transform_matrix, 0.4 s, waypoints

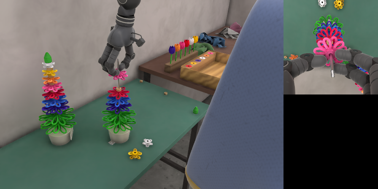R 580 91 300, 14 10 -98, -25 97 6, 12, tips 0 -19 158, 15 17 160, -15 14 158. Camera -119 553 674, 67 -56 -49, -63 -78 3
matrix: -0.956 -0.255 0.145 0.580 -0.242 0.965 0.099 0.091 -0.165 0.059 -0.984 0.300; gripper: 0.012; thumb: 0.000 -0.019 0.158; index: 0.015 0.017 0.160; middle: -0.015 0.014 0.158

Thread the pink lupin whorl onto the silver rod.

matrix: -0.928 -0.257 0.272 0.579 -0.210 0.959 0.189 0.092 -0.309 0.119 -0.944 0.261; gripper: 0.000; thumb: 0.000 -0.015 0.156; index: 0.015 0.011 0.158; middle: -0.015 0.012 0.158
